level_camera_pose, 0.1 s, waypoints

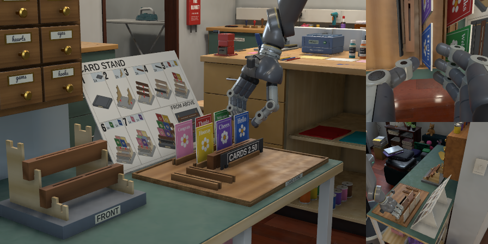R 184 350 1610, -32 93 -18, -76 -14 63, 27, tips 0 -26 176, 30 24 178, 0 24 178, -30 24 178. Base. Camera 448, 0 22 98, 100 0 0
R546587652468593482424486563027t500500500i500500500m500500500r500500500 B500500500

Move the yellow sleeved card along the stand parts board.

R546591652468593482424486563028t500501500
